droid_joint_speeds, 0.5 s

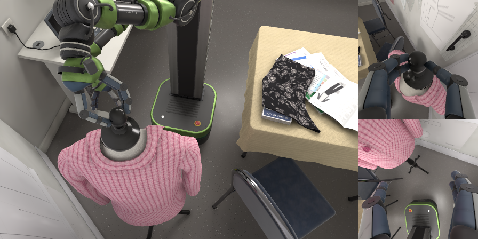R joints 22 -2 87 61 -82 56, 537 -247 945, 50 19 -85, -5 -97 -25, 126, tips 0 -75 146, 12 74 147, -12 74 147. L joints -29 62 61 -34 -73 153, 809 2 1421, 41 63 -66, 84 -54 0, 32, tips 0 24 144, 12 -25 146, -12 -24 146. Torso joints 816. Camera 1063 214 1921, -48 -12 -87, -22 98 -1

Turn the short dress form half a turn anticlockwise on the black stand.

[0.00, 0.00, 0.00, 0.00, 0.00, 0.00, 0.00, 0.000, 0.000, 0.000, 0.000, 0.000, 0.000, 0.000, 0.000, 0.000, -0.01, 0.04, -0.08, -0.06, -0.01, 0.09, 0.86, 0.000, 0.000, 0.000, 0.000, 0.000, 0.000, 0.000, 0.000, 0.000, 0.000]
